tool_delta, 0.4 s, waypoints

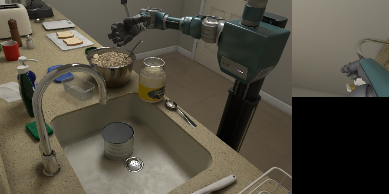R -29 236 735, 43 -42 -80, -81 22 -55, 96, tips 15 -12 123, 21 106 124, 4 106 125, -13 107 122, -28 104 102. Camera 824, 4 56 82, 100 -7 0

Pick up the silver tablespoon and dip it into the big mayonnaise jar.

R493515504495524528500
